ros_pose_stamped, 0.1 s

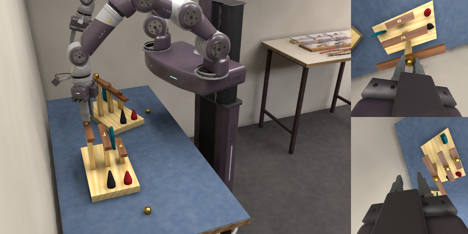R 353 -397 363, 28 -20 -94, -89 31 -33, 40. L 517 67 258, -1 1 -100, 72 70 0, 24. Base. Camera 901 1131 845, -51 -71 -48, -81 58 -1
right_pose: {position: {x: 0.3530, y: -0.3975, z: 0.3635}, orientation: {x: -0.562, y: 0.808, z: -0.164, w: 0.058}}
right_gripper: {position: 0.0401}
left_pose: {position: {x: 0.5172, y: 0.0669, z: 0.2579}, orientation: {x: -0.389, y: -0.921, z: -0.003, w: 0.005}}
left_gripper: {position: 0.0242}
base: {forward: 0.0000, left: 0.0000, turn_left: 0.000}

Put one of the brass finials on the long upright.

right_pose: {position: {x: 0.3533, y: -0.3978, z: 0.3633}, orientation: {x: -0.562, y: 0.808, z: -0.164, w: 0.058}}
left_pose: {position: {x: 0.5222, y: 0.0592, z: 0.2550}, orientation: {x: -0.389, y: -0.921, z: 0.000, w: 0.001}}
left_gripper: {position: 0.0000}
base: {forward: -0.0002, left: 0.0003, turn_left: 0.000}
